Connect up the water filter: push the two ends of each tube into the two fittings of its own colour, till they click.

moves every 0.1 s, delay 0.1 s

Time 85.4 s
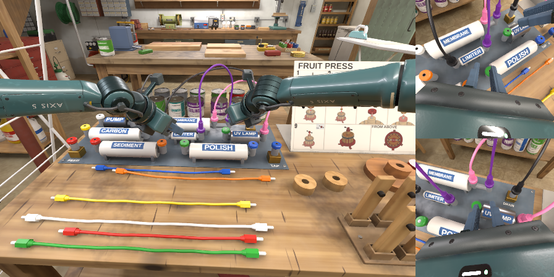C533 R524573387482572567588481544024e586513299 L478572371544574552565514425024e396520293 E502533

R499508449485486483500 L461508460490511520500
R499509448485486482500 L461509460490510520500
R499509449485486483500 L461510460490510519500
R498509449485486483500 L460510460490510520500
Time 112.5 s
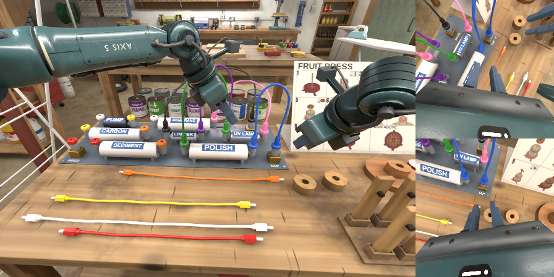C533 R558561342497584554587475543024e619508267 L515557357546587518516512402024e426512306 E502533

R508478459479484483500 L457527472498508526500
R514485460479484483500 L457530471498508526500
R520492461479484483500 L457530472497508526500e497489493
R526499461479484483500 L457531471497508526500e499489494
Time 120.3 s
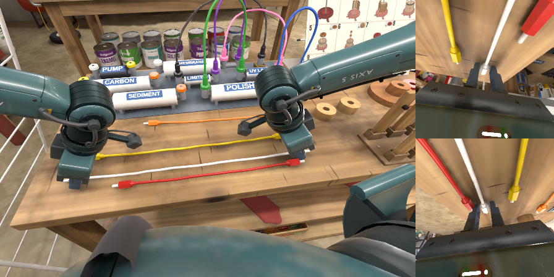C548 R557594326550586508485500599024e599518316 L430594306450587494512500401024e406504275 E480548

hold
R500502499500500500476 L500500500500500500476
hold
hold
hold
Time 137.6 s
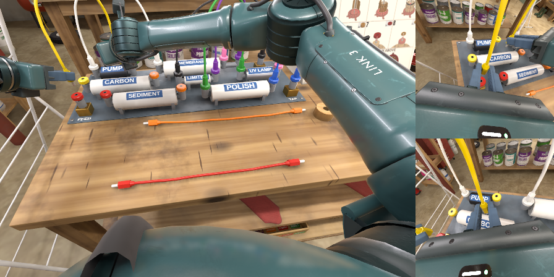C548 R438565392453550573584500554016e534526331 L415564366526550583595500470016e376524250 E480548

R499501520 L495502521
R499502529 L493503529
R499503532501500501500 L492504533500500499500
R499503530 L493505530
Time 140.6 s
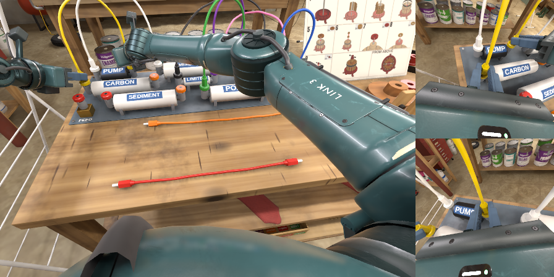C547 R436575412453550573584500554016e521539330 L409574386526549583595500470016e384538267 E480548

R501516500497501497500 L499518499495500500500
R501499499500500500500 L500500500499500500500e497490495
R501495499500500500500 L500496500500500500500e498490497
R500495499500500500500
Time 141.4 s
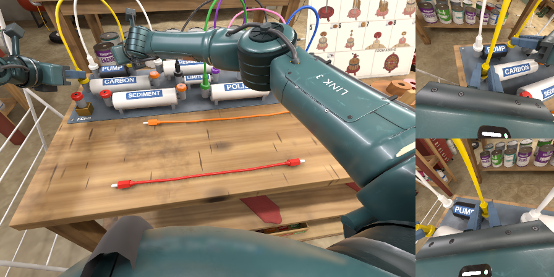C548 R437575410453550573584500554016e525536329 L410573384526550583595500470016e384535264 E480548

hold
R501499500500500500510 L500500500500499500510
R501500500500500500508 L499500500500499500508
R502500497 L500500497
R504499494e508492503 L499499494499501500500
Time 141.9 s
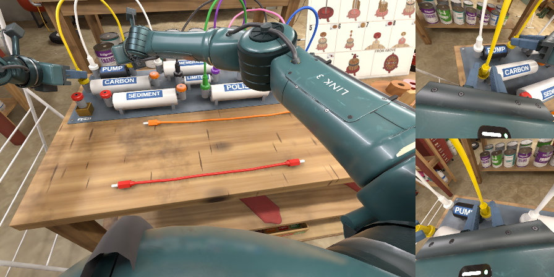C548 R437574410453550573584500554024e525536329 L410573384525550583596500471024e384535264 E480548

R511490487499499498500 L499494489498502502500
R518481479498498496500 L500491486496503504500
R527472474497496494500 L503491486494506508500
R531467471497495492500 L508493489492509511500
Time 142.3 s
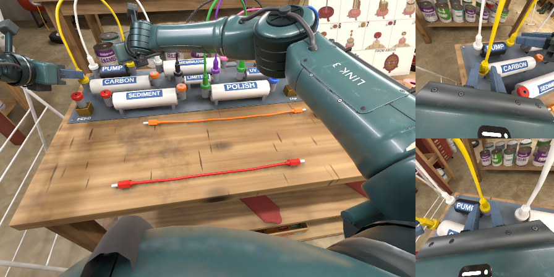C548 R442569403453552571583498556024e537527332 L410570379526554580595503468024e382531261 E480548

R534464470496494490500 L510494491490510513500
R533464470496493489500 L511494492490510513500
R534463470495493489500 L510494492490510513500
R535463470495493489500e533470490 L511495492490510513500
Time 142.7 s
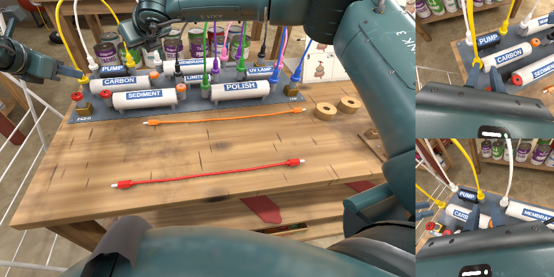C548 R456554391455562565577490563024e553514330 L414568375525569568587515453024e385525264 E480548

R535463470495493489500e532472488 L513497491490510513500
R536467472496493489500 L516500491490511513500
R540478476495493488500 L519504491490511514500
R545490481494492486500 L522505491490510513500
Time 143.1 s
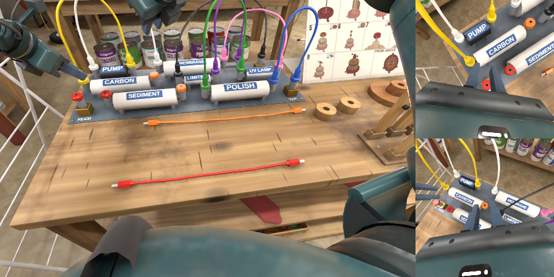C548 R471539379459572557568483571024e566505326 L419567371519582554575523438024e391520269 E480548

R550503487493490484500 L523507490490510513500
R554512490493489482500 L522507490490510513500
R556519492493489481500 L523507490490510514500
R556519493493489482500 L523507490490510513500
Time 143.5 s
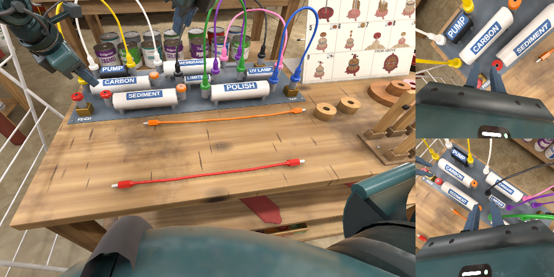C548 R492541374471585545553476581024e579506323 L428570367509591540560527425024e399516275 E480548

R557519493492488482500e525505491 L523507490490510513500
R556519494492489482500 L523506491490510513500
R556519493493489482500 L523506490490510514500
R557519493493489482500 L523506490490510513500
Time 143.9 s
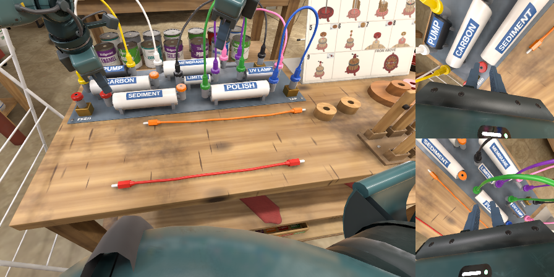C548 R516549371488594532532474591024e589509319 L438573363495596526543525413024e409514282 E480548

R557519493493489481500 L523507490490510513500
R555519494493489482500 L522506491491510513500
R554521494493489482500e516506491 L522506490491510513500
R551524494493489481500 L523506490490510513500
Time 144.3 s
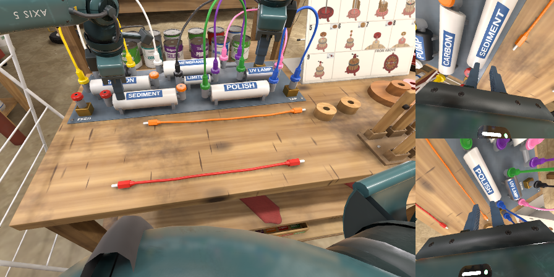C548 R539557368508597521510478597024e598513315 L447576359479597515525520405024e422514287 E480548

R544529495493489481500 L524507490490510513500
R539535496492489481500 L524508490490510513500
R536539496492488480500 L525508490490510513500
R532537496493488482500 L524508490491509512500
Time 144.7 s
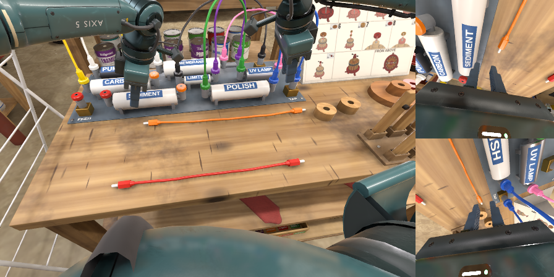C548 R557570366531594514489489599024e601517314 L457579354462592505508509401024e437516291 E480548

R526530497494491485500 L520507491493507510500
R519521498496494489500 L514505494495505507500
R509511499498497494500 L507503497498503504500
R504505499
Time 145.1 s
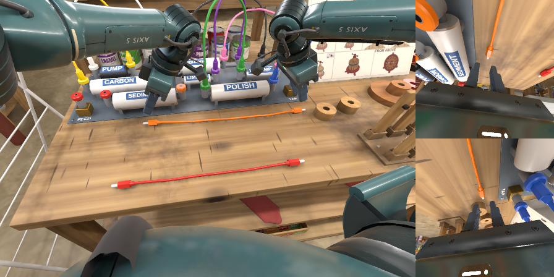C548 R567582364548587512476500597024e601520315 L464582351450587501498500400024e446519292 E480548

L500500500500500500500
R500500500
hold
hold
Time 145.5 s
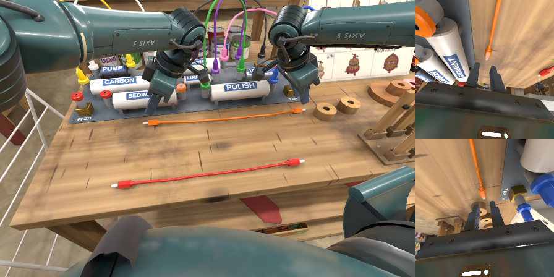C548 R568582364548587512476500597024e601521315 L464582351450587501498500400024e446519292 E480548

hold
R499506500500502500500 L501507499500498500500
R499513499500504500500 L501514498500495500500
R500520499500505500500 L501521498500494500500
R500522499500505500500 L500522499500494500500
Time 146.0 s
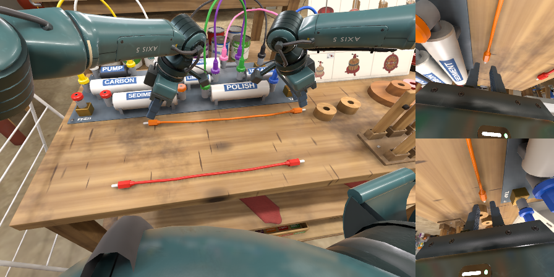C548 R568587364549587510481500598024e600522316 L465587351450587498504500400024e447522293 E480548

R500520499e496503504 L500521499
R500515500 L500516499
R500508500 L500509499
R500504500 L500504500
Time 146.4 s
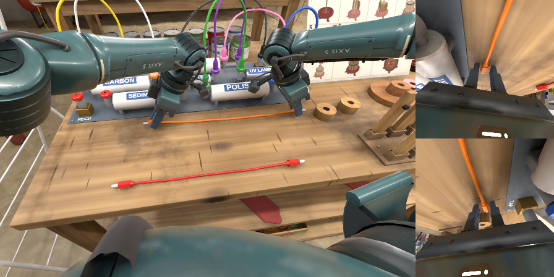C548 R568594364549587508483500599024e599523318 L465594350450587497507500400024e448527294 E480548

Le498505501
hold
hold
hold
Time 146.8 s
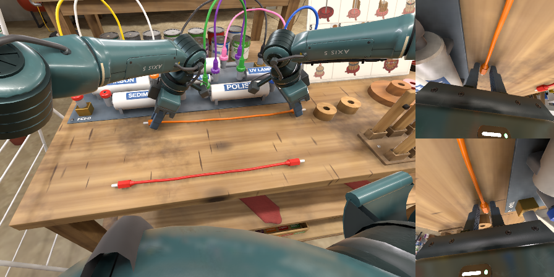C548 R568593364549587508483500599024e599523318 L465593350450587497507500400024e448528294 E480548

R500500500500500500476 L500500500500500500476
hold
hold
hold
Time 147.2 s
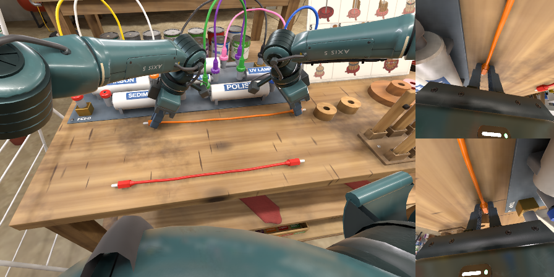C548 R568593364549587508483500599016e599523318 L465593350450587497507500400016e448528294 E480548

hold
R499498500500500502500 L500497501500500498500
R498493500499500506500 L501493501500500494500
R497482499498500514500 L503483501501500486500
R494472499497501522500 L505473501502499478500
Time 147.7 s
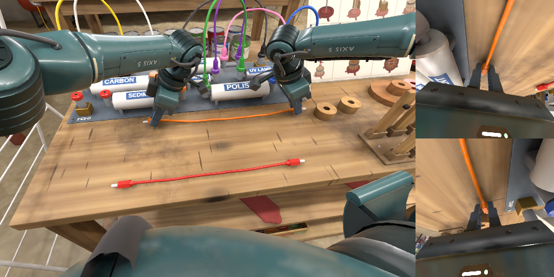C548 R567590364541591507483500599016e602523315 L465590350458591497506500400016e443525293 E480548

R487467498498503527500 L505468502504498473500
R479467498499505528500 L504468504505496472500
R467472497503510526500 L501472507507493475500
R455478496506515524500e506498493 L499477509509490478500
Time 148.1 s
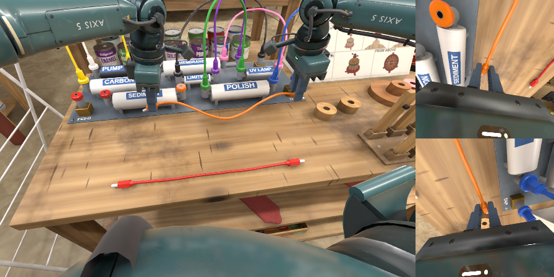C548 R558577363504600506492495600016e610524308 L467577352495600503513504401016e425519290 E480548

R448482494508518522500e503496496 L497482510510488480500
R445483494509519522500 L496484511510486481500
R446485494509519521500 L496485511510486482500
R447487495509519521500 L496486512510486482500
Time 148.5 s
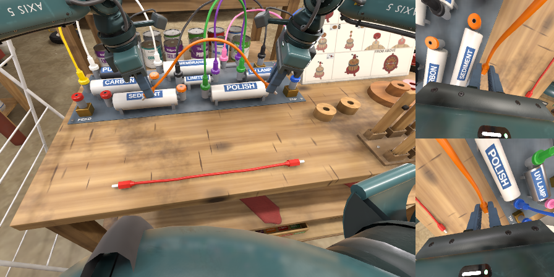C548 R536570361477595521522484596016e610524307 L466570356521596519533511406016e411519284 E480548

R448489495510520522500 L496488512510487482500
R451492496510521523500 L497492512510487482500
R453495496509521523500e493497507 L497494512511487482500
R454496496509520522500 L497496512511486482500
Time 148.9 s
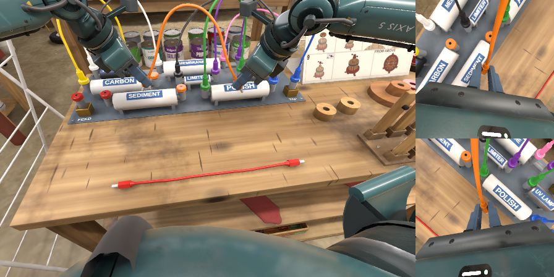C548 R515567359458580544554483582016e608523309 L465566361540583538554513417016e400523278 E480548

R453496495509520522500 L497497512510486481500
R453497495509519522500 L497498513510486481500
R453498496508517518500 L495498515510487482500
R454499496506514515500e452502532 L494499516510488484500
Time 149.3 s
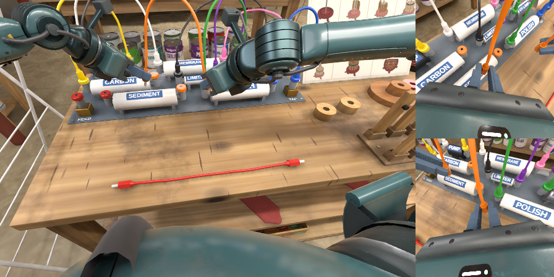C548 R496565357452559565577493563016e596523320 L463564367551564558572506430016e392529273 E480548

R460500497504510512500e456501525 L492501516508490486500
R472500498503506508500 L494502513506492490500e497507498
R485501499502503504500 L496501509504495495500e499501499
L499500504
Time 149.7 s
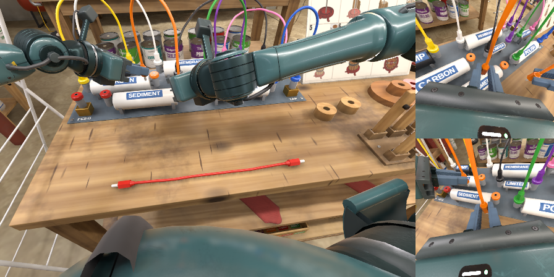C548 R483565356453550572584500555016e582524327 L461564372552550569580500440016e390533271 E480548

L500500501500500500500
hold
R500500500
hold
R500500501
R500500505 L500500504
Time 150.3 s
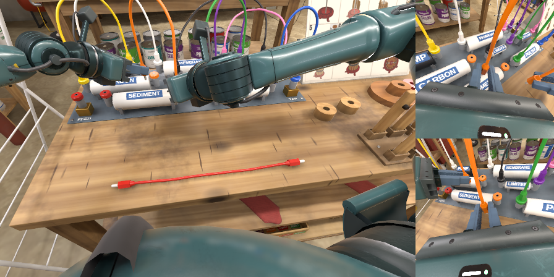C548 R483565356453550573584500555016e582524327 L461564373552550569580500440016e391532272 E480548

R500501510 L501501510
R499502521 L502502520
R499502529 L502502529500500499500
R499503533 L502503532
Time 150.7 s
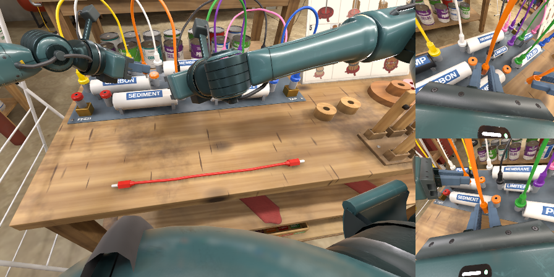C548 R483566362453550573584500555016e582525327 L462564378552550569580500439016e396536277 E480548

R500504530 L502505529
R500504522 L502505521
R500505514 L501505514
R499503506e496499501 L500503506
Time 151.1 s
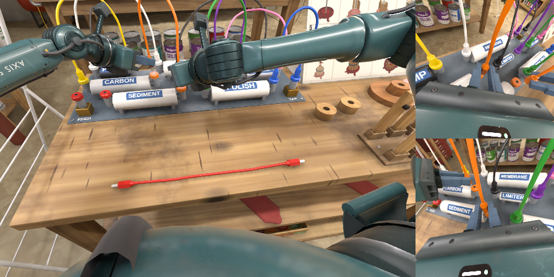C548 R482568373453550572584500555016e582527328 L463566389553550569580499439016e404540282 E480548

L500501502
hold
hold
hold
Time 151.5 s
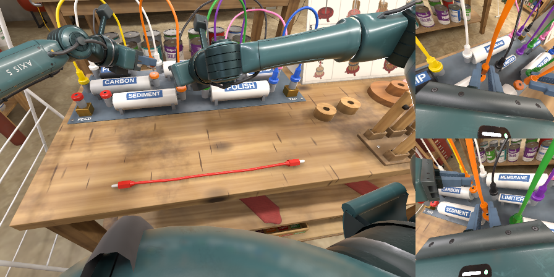C548 R482568374453550573584500555016e581526328 L463567390553550569580499440016e404540283 E480548

R500503500 L498503500
R500506499 L497507501
R500508500 L498509501
R499507501 L501508501
R499506501 L501507501
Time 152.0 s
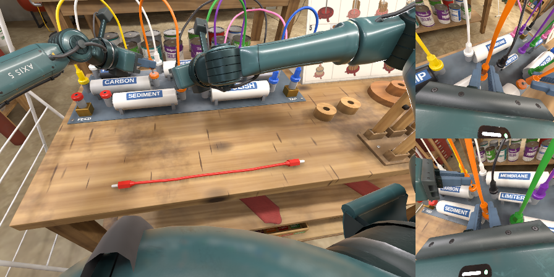C548 R482571374453550573584500555016e581528328 L462569391553550569580499440016e404542283 E480548

R499506500 L500506501
R500504500 L500505500
R500504500499501499500
hold
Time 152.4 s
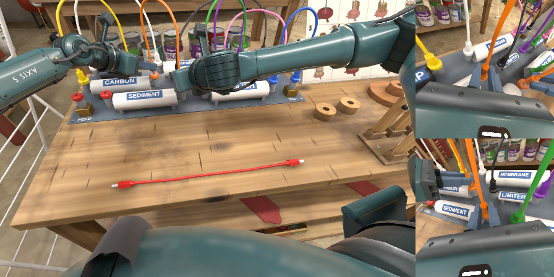C548 R482572375453549573584500555016e581529329 L462570391553549570580500440016e404543283 E480548

hold
R501510500498500499500 L500511500498500501500
R502516500497500499500 L500518500496500502500
R502523500495500498500 L499525499495501502500
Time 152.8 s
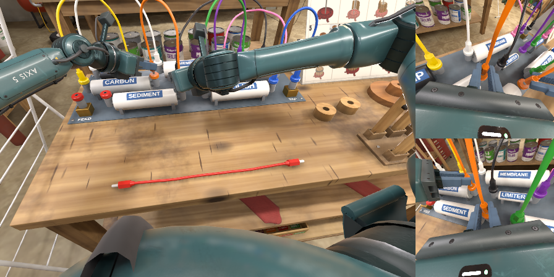C547 R482572375454549574584499554016e580530329 L462571391553549570580500440016e405544284 E480548

R503528500494500497500e498503501 L499530499494501502500
R503532500493500496500 L499536499493501503500
R503535500492500495500 L499540499492501504500
R503533500 L499537498492501504500
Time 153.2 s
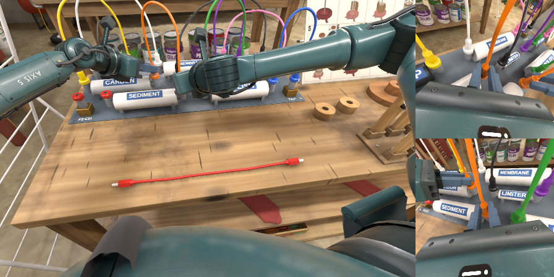C547 R482574376453550573584500554016e580530330 L462573392553549569580499439016e406545285 E480548

R503529500493501496500 L499533498
R502514500496501498500 L499516499496500502500
R501500500499500500500 L500499500500500500500
R500497500500500500500 L500495500500500500500
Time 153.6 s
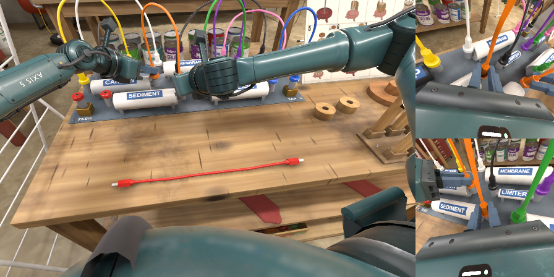C547 R482574375453549573584500554016e581530329 L462572391553548570580500439016e404545283 E480548

hold
R500498500 L500496500
R501499500500500500500 L500498500500500500500
hold
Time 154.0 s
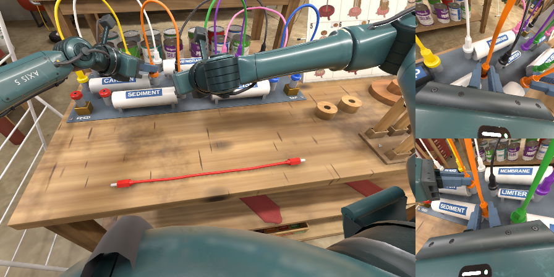C548 R482574374453549573584500554016e581530328 L462572391553549569580500439016e405544283 E480548

hold
hold
R501500500500500500510 L500499500500500500510
R501500499500500500508 L500499500500500500508
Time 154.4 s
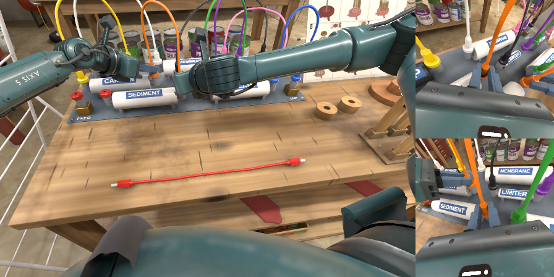C548 R482574375453549573584500554020e581530328 L462572391553549569580500439019e405544283 E480548

R502500497 L498500497
R504499494499500499500e504493498 L496500493
R511493486498497495500 L493493483499501502500
R519489478496494490500 L492488472497502505500e477478485
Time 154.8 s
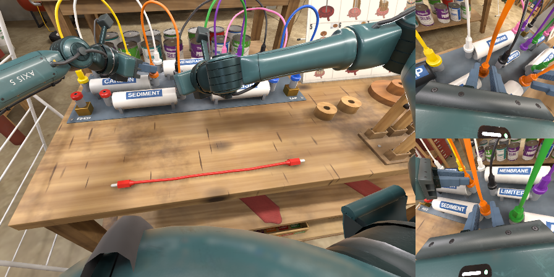C548 R485572372453551572583498556024e583527327 L461571388553550569579500439024e401542281 E480548

R528487472493491484500 L493486459494504509500
R533490469491488478500 L496489451492506513500
R537496468489485475500 L498498447489509519500
R540503467488483473500 L500505445486511523500
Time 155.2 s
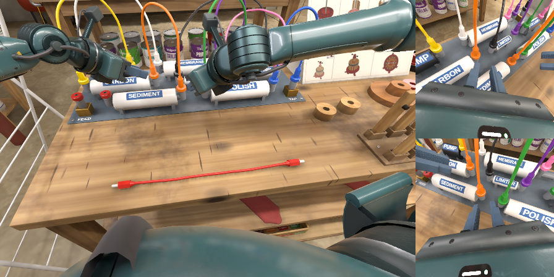C548 R498569359460571557570484569024e593518320 L458567369547566559573508433024e392530273 E480548

R541508467487483473500 L502510445484512526500e502467495
R541511468488484473500 L502512446483512526500e508468499
R542512467488484472500 L503512445483513527500
R543512467488484472500 L502512445483513527500
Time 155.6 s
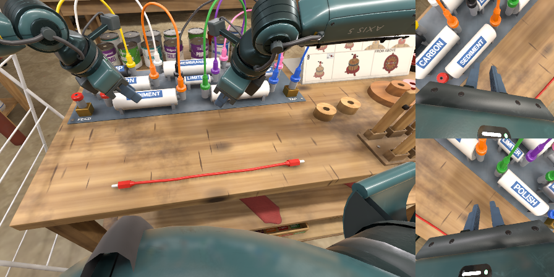C548 R515573346481591536543475587024e599514315 L458572346525590535556516419024e394517271 E480548

R542511468488484472500e499492497 L502512446483513527500
R543511468488484472500e498492498 L502512445483513527500
R543510468488484472500e496493500 L502512446483513528500
R543511467488484472500e495496502 L502511448483513528500
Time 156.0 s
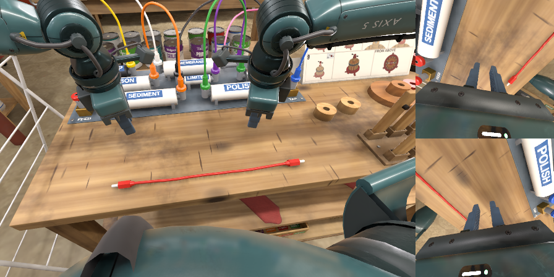C548 R532577332511598519513480597024e599512313 L458577324491599513534515407024e402508275 E480548

R542512468488484472500e492497505 L502511452483512527500
R540512470488485473500e491498507 L501510458484511526500
R533509476490488478500e491498506 L501507468487510521500
R523507483493491485500 L501505477491507515500
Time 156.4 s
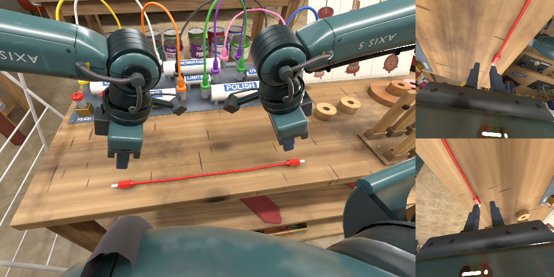C548 R548581320543590509487496599024e596511315 L458581306457590497515503401024e417504281 E480548

R512503491497495492500 L500502488495503508500
L500501495
R501501500
R500501500
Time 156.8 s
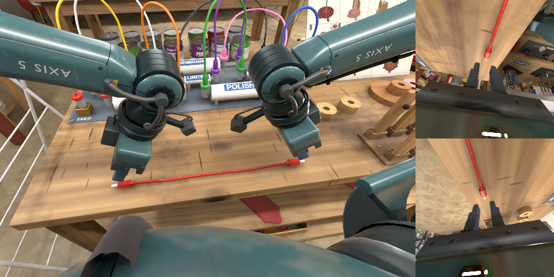C548 R551582318549587509482500598024e595511316 L458582303450586494512500401024e421504283 E480548

hold
hold
R500506500 L500507499
R500513500500501500500 L500514499
R500520500 L500521498
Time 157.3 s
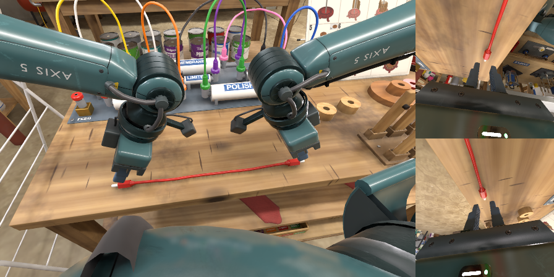C548 R551585318549587509483500599024e595512317 L458584303450587494512500401024e421506283 E480548

R499523500500501500500 L500523498
R500521500 L499521498
R500516500 L500515500
R500508500 L500508500
